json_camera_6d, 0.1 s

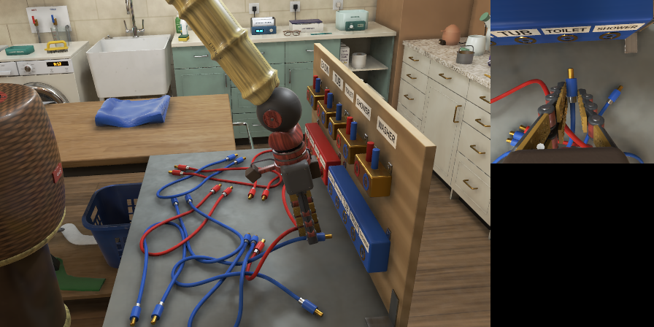R 135 142 942, 27 86 43, 7 43 -90, 16. Base. Camera 664, -4 -90 -44
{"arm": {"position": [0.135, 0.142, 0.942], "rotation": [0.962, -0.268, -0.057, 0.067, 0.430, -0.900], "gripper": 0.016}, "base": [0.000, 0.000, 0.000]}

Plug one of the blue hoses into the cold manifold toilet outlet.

{"arm": {"position": [0.147, 0.137, 0.946], "rotation": [0.961, -0.273, -0.051, 0.076, 0.434, -0.898], "gripper": 0.000}, "base": [0.000, 0.000, 0.000]}
